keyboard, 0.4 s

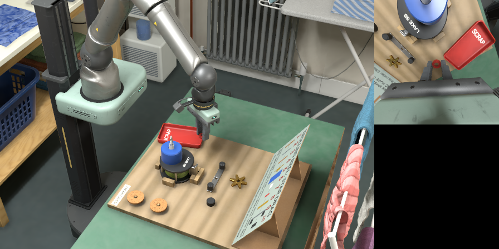R 42 1082 1214, 0 100 0, -57 0 82, 22. Camera 1190, -1 65 76, 100 1 0

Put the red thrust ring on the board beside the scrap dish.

> d35 f50 w26 x3
